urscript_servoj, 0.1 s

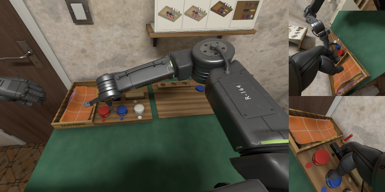R joints 101 12 -106 103 59 -68 87, 502 72 885, 0 0 -100, 97 25 0, 73, tips 13 -3 105, 17 82 105, 3 82 105, -11 82 102, -23 81 89. L joints 94 78 -78 105 123 -77 -72, 455 299 1001, 28 -2 -96, 9 100 1, 19, tips 16 -28 105, 18 -60 105, 3 -60 105, -10 -61 102, -23 -62 92. Torso joints 625. Base. Head -12 46. Camera 132 -15 1296, 68 -14 -72, -20 -98 0
servoj([1.7636, 0.2088, -1.8457, 1.7973, 1.0304, -1.1884, 1.5144]) # right
rq_move(26) # right
set_thumb([0.013, -0.003, 0.105]) # right
set_index([0.017, 0.082, 0.105]) # right
set_middle([0.003, 0.082, 0.105]) # right
set_ring([-0.011, 0.082, 0.102]) # right
set_little([-0.023, 0.081, 0.089]) # right
servoj([1.6431, 1.3545, -1.3634, 1.8316, 2.1537, -1.3458, -1.2589]) # left
rq_move(195) # left
set_thumb([0.016, -0.028, 0.105]) # left
set_index([0.018, -0.060, 0.105]) # left
set_middle([0.003, -0.060, 0.105]) # left
set_ring([-0.010, -0.061, 0.102]) # left
set_little([-0.023, -0.062, 0.092]) # left
set_torso([0.625])
set_base([0.000, 0.000, 0.0000])
set_head([-0.2023, 0.8011])

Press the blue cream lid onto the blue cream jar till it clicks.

servoj([1.7641, 0.2079, -1.8452, 1.7966, 1.0328, -1.1896, 1.5130]) # right
rq_move(25) # right
set_index([0.017, 0.082, 0.106]) # right
set_middle([0.003, 0.082, 0.106]) # right
set_little([-0.023, 0.083, 0.089]) # right
servoj([1.6434, 1.3544, -1.3633, 1.8326, 2.1530, -1.3457, -1.2574]) # left
rq_move(197) # left
set_index([0.018, -0.060, 0.106]) # left
